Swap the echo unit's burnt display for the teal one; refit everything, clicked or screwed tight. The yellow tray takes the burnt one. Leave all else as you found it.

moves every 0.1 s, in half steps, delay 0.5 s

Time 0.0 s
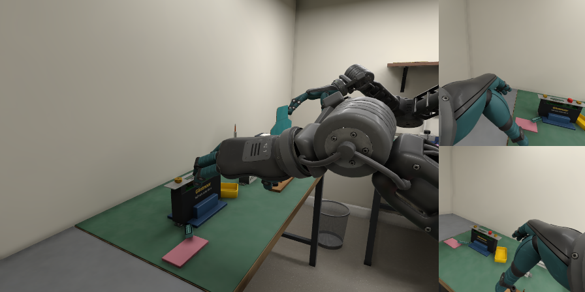C514 R576529478458587475413469537096t515488623i521606624m504606625r487607622e693533518 L506538359489571570597523492096t515512623i521394624m504394625r487393622e605556288

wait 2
Li501500500r500511501
Li502500500m501500500r500542494
Li502500500m502500500r502563467
Lr503549448
Lr502521458
Lr501502478
hold
Lr500499496
hold
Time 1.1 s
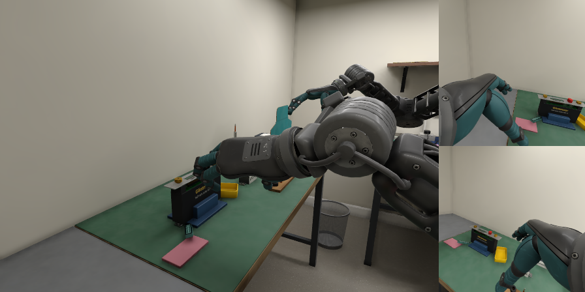C514 R576529478458587475413469537096t515488623i521606624m504606625r487607622e693533518 L506538359489571570597523492096t515512623i523395624m505394625r488440612e605556288

Ri501500500r500489501
Ri502500500m501500500r500458494
Rm502500500r502437467
Rm502500500r503452448
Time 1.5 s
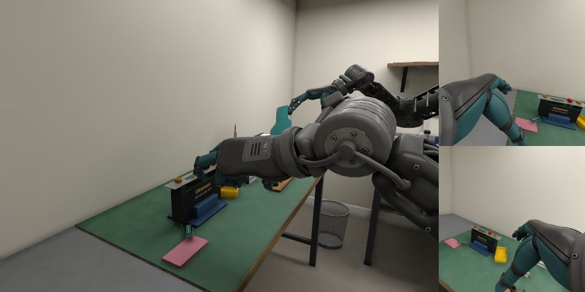C514 R576529478458587475413469537096t515488623i521606624m504606625r487607622e693533518 L506538359489571570597523492096t515512623i523394624m506394625r490460568e605556288

Ri501500500r502481459
Rr501497481
Rr500499493
Rt500501500i500499500m500499500r500500495 Lt500499500i500501500m500501500
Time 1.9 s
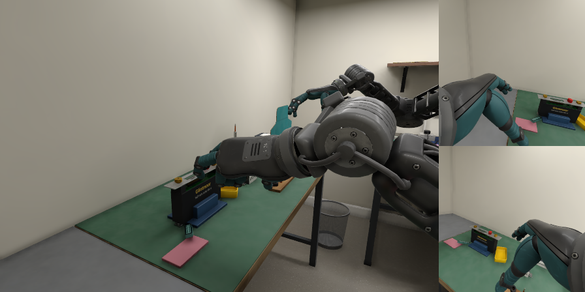C514 R576529478458587475413469537096t515488623i523605624m505606625r487574619e693533518 L506538359489571570597523492096t515512623i523394624m506394625r490460566e605556288

Rt500512501i500485501m500488500 Lt500488501i500515501m500512500
Ri500485501
Rt500514501i500488500m500488500 Lt500486501i501512500m500512500
Rt500512500i500489500m500488500 Lt500488500i501511500m500512500
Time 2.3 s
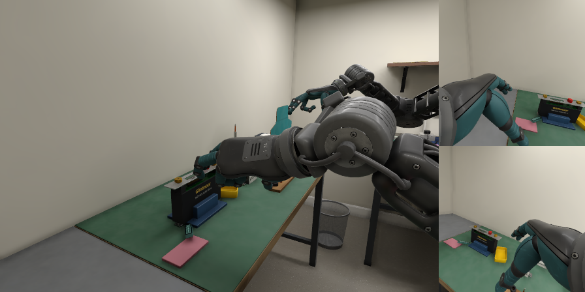C514 R576529478458587475413469537096t515488623i524605624m506606625r490540570e693533518 L506538359489571570597523492096t515512623i523394624m506394625r490460566e605556288

Rt500513500i500488500m500488500 Lt500487500i500512500m500512500
Rt500513500i500488500m500488500 Lt500487500i500512500m500512500
Rt500511500i500494500m500488500 Lt500489500i500511500m500512500
Rt500508500i500495500m500495500 Lt500490500i500505500m500511500
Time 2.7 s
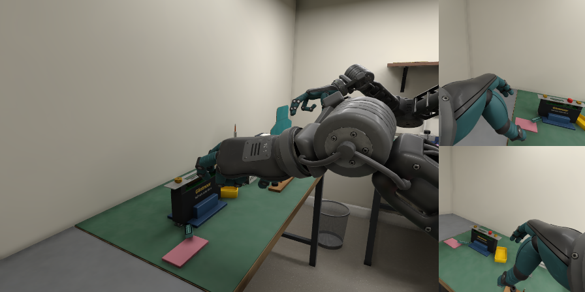C514 R576529478458587475413469537079t515499624i524591625m506595625r490540566e693533518 L506538359489571570597523492079t515501624i523409625m506405625r490460566e605556288

Rt500502500i500496500m500495500 Lt500498500i500504500m500505500
Rt500499500i500499500m500499500 Lt500497500m500503500
Rt501509498i500495499m500493498r500500499 Lt500497499i500503499m500503499
Rt500501500i500499500m500499500r500500499 Lt501486497i499508499m500507498r500500498
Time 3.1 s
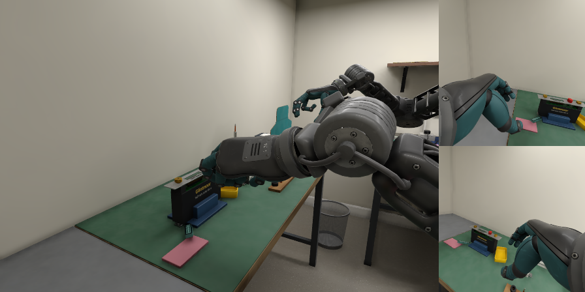C514 R576529478458587475413469537048t515515625i524577625m506580625r490540566e693533518 L506538359489571570597523492048t515485625i524423625m506420625r490460566e605556288

Rt500510498i500494499m500495499r500500499 Lt500496499i500502499m500502499r500501500
Rt499497501i500502501m500501501r500500501 Lt500503501i500498501m501498501r500500501
Ri500502500r500500501
Lm500498501
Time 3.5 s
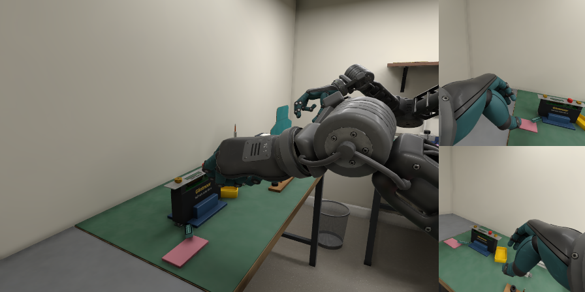C514 R576529478458587475413469537039t515519624i524573625m506574625r490540566e693533518 L506538359489571570597523492035t515479625i524429625m506429625r490460566e605556288

Ri500501500 Li500499500
R500496500 L500496500
R500488500e500488500 L500488500e500488500
R500476500e500476500 L500476500e500476500
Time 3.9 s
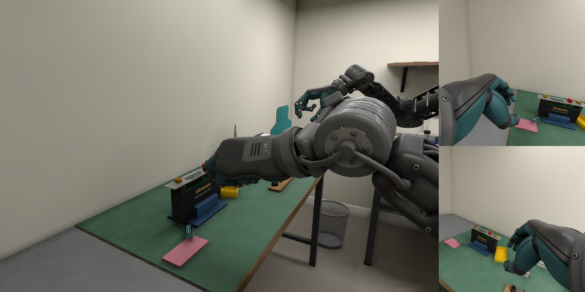C514 R576529478458587475413469537031t515524624i524571625m506571625r490540566e693533518 L506538359489571570597523492029t515475624i524431625m506431625r490460566e605556288

R500464500e500464500 L500466500e500464500
R500456500e498458500 L500456500e498458500
R500446500e496454502 L500446500e496454498
R500452500e498456500 L500450500e496456498
R500458500e500458500 L500458500e500458500
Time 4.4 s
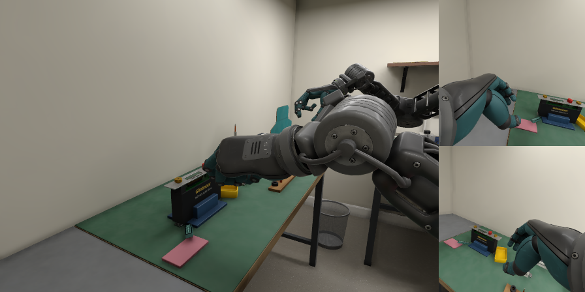C514 R576528478458587474413469537036t514521625i524572625m506572625r490540566e693532518 L506537359489571570597523492033t515477624i524429626m506430625r490460566e604555288

R500460500e500458500 L500462500e502458500
R500458500e500458500 L500460500e500458500
R500458500e500458500 L500458500e500458500
R500458500e500458500 L500456500e500458500
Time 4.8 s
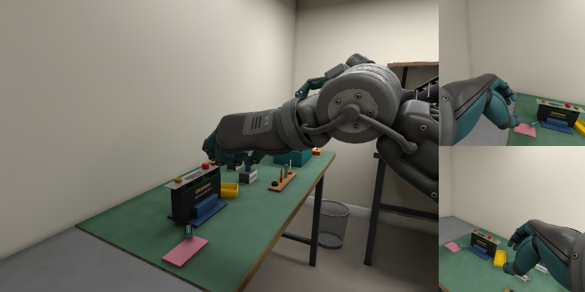C514 R576518478458587475413469537036t514521625i524572625m506572625r490540566e692524518 L506527359489571570597523492033t515477624i524429626m506430625r490460566e604547288

R500460500e502458500 L500458500e500458500
R500460500e500458500 L500460500e500460500
R500460500e500460500 L500460500e500460500
R500460500e500460500 L500460500e500460500
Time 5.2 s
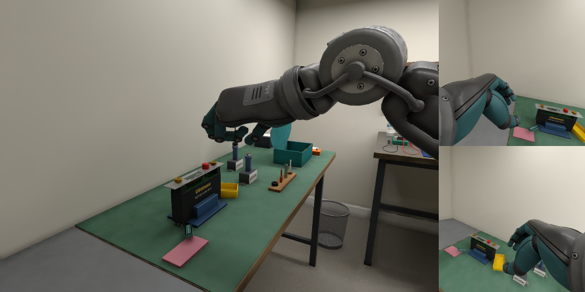C514 R576509478458587475413469537036t514521625i524572625m506572625r490540566e692515518 L506518359489571570597523492033t515477624i524429626m506430625r490460566e604537288

R500462500e500460500 L500460500e502460500
R500460500e502460500 L500462500e502460502
R500458500e500458500 L500458500e500458500
R500458500e500458500 L500458500e500458500
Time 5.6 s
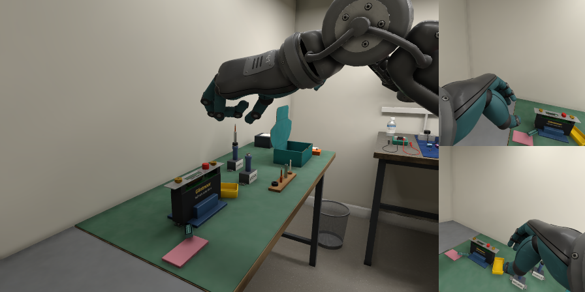C514 R576500478458587475413469537036t514521625i524572625m506572625r490540566e692506518 L506509359489571570597523492033t515477624i524429626m506430625r490460566e604529288

R500462500e502460500 L500462500e502460500
R500472500e506464498 L500472500e506464502
R500484500e506476498 L500484500e506476502
hold
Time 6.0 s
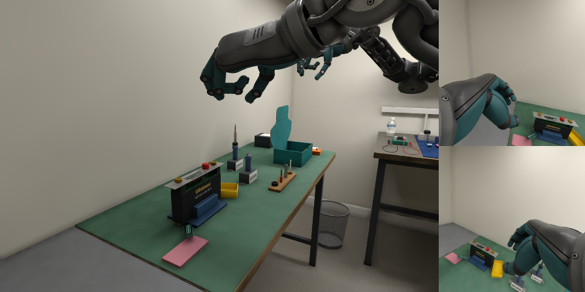C514 R576492478458587475413469537036t514521625i524572625m506572625r490540566e692497518 L506501359489571570597523492033t515477624i524429626m506430625r490460566e604520288

hold
R500498500
hold
hold
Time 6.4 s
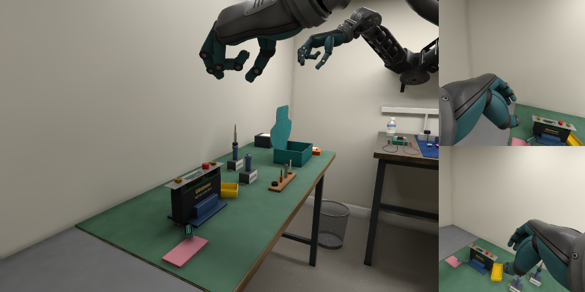C514 R576484478458587475413469537036t514521625i524572625m506572625r490540566e693488518 L506493359489571570597523492033t515477624i524429626m506430625r490460566e604511288

B502500501
B508500503
B517500507
B528500511
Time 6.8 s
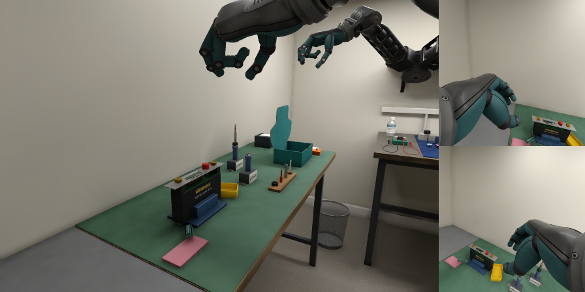C514 R576483478458587475413469537036t514521625i524572625m506572625r490540566e693487518 L506492359489571570597523492033t515477624i524429626m506430625r490460566e605510288

B539499516
B548499519
B555499522
B560497525
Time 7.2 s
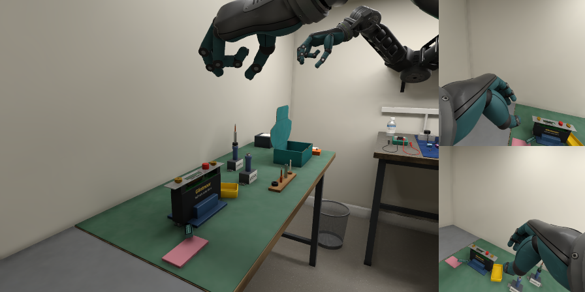C514 R575483479458587474413469537036t514521625i524572625m506572625r490540566e691487518 L505492359489571570597523492033t515477624i524429626m506430625r490460566e604510288

B565495527
B567494528
B568493528
B567492528
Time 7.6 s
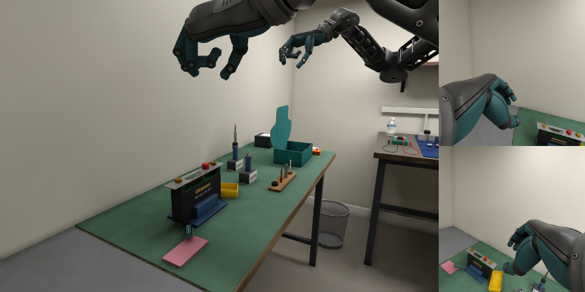C514 R558483483459587473411469533036t514521625i524572625m506572625r490540566e673487528 L494492361486571569597523497033t515477624i524429626m506430625r490460566e596510294

B565491527
B560490526
B554489523
B547490520
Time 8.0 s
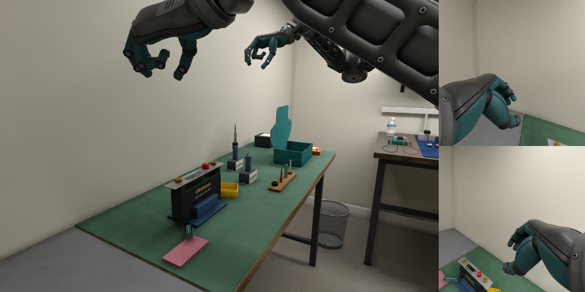C514 R529483490461587470409469526036t514521625i524572625m506572625r490540566e640487543 L474492363481571568597523504033t515477624i524429626m506430625r490460566e581510305

B539491517
B530493513
B520495509
B510497505
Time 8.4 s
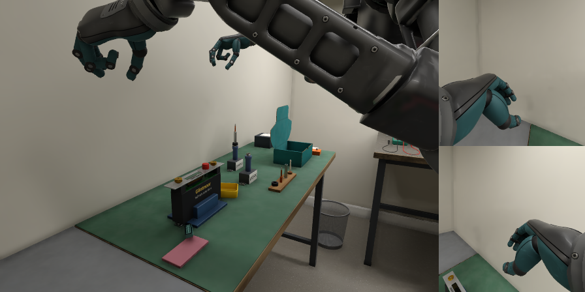C514 R499483497464587467407469519036t514521625i524572625m506572625r490540566e605487559 L454492366475571566597523512033t515477624i524429626m506430625r490460566e566510316

hold
hold
hold
hold
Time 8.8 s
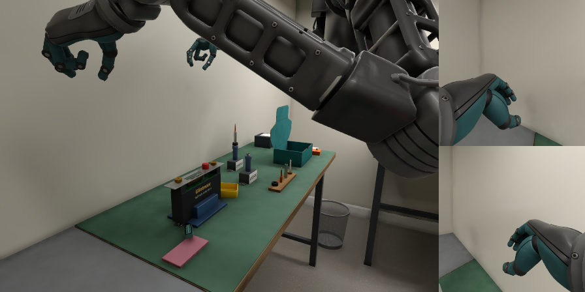C514 R480483501466587465406469514036t514521625i524572625m506572625r490540566e583487568 L443492368472571565596523517033t515477624i524429626m506430625r490460566e557510324

hold
hold
R500500496498500500500
R501500488492498499500
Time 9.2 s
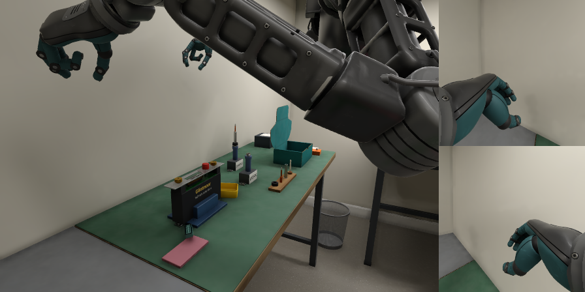C514 R478483501466587464406469513036t514521625i524572625m506572625r490540566e580487570 L441492368471571565596523518033t515477624i524429626m506430625r490460566e555510325

R504502478484496495500
R507502467475494492500e498506496
R511500455467492491500e500508496
R512496445459492489500e497512492
R515492439453490486500e495516488
R519484432444490480500e495520486
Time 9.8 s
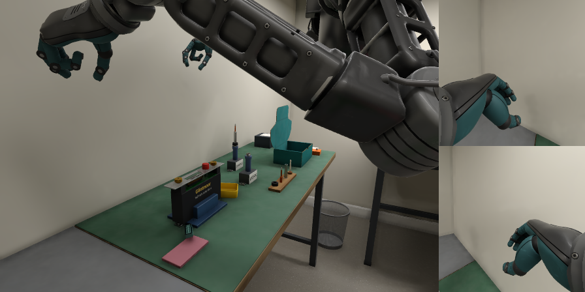C514 R478483500466587463406469513036t514521625i524572625m506572625r490540566e580488569 L441492368471571565596523518033t515477624i524429626m506430625r490460566e555510325

R521474430436490477500e497522486
R521466432428490474500e497524484
R521456438421490468500e499526482
R520446444417490462500e498528480
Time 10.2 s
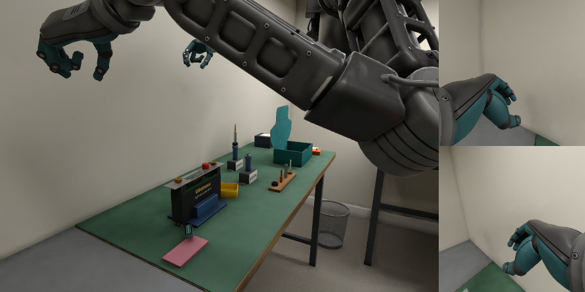C514 R480483490475577442403479515036t514521625i524572625m506572625r490540566e580490568 L441492368471571565596523518033t515477624i524429626m506430625r490460566e555510325

R515438455412490457500e498528478
R508434471408490451500e498532476
R499430488403492445500e500534474
R488434505399492442500e502534472
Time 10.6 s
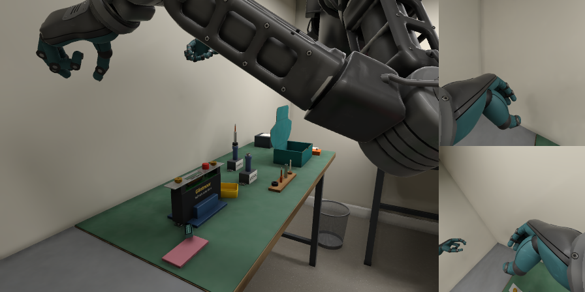C514 R485476474490546412401502512036t515521625i524572625m506572625r490540566e579494565 L441492368471571564596523518033t515477624i524429626m506430625r490460566e555510325

R474440524397492436500e504532470
R461450541392492432500e504528472
R452466554386494427500e502524476
R445492562384494423500
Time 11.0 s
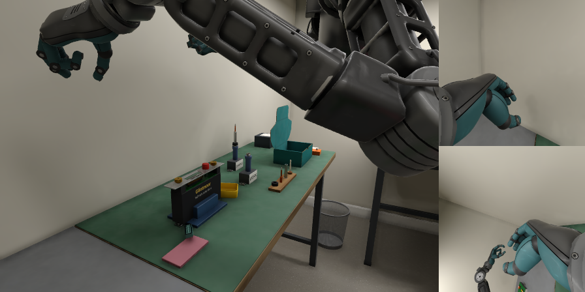C514 R489461464502484401407535493036t515521625i524572625m506572625r490540566e578500560 L441492368471571565596523518033t515477624i524429626m506430625r490460566e555510325

R439522567385494421500
R439554563387496419500
R444586555389498416500
R457612537391500418500e504520478
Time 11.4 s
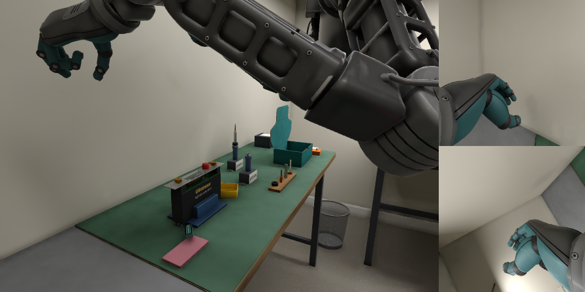C514 R483446470483423439430553452036t515521625i524572625m506572625r490540566e578507555 L441492368471571564596523518033t515477624i524429626m506430625r490460566e555510325

R469630520395502420500e504518478
R487640507401506419500e504516480
R505644490410508421500e502514480
R524642476416510422500e503514482
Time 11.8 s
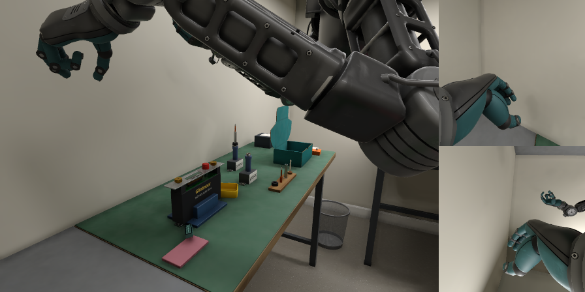C514 R468449486435425508459527413036t515521625i524572625m506572625r490540566e579511550 L441492368471571565596523518033t515477624i524429626m506430625r490460566e555510325

R539636465424514424500e503514482
R551624458434514427500e503512482
R561608453442514430500e503510482
R569594455453516435500e503510484
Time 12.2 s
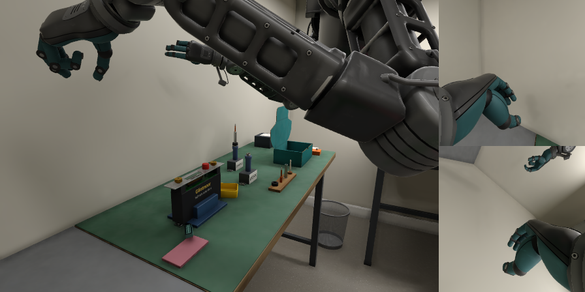C514 R460478493410497543459480411036t515521625i524572625m506572625r490540566e580515545 L441492368471571564596523518033t515477624i524429626m506430625r490460566e555510325

R571578456461516441500e501510486
R569564459468514446500e501508488
R563550463472510452500e501506490
R558538469479508460500e501506490
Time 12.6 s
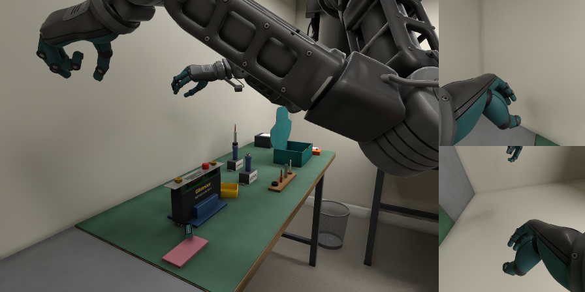C514 R469510486432565532435464433036t515521625i524572625m506572625r490540566e581518541 L441492368471571565596523518033t515477624i524429626m506430625r490460566e555510325

R548528476485508467500e501506492
R537520481490506475500e499504492
R525512488493504483500e500502496
R513506493497502490500
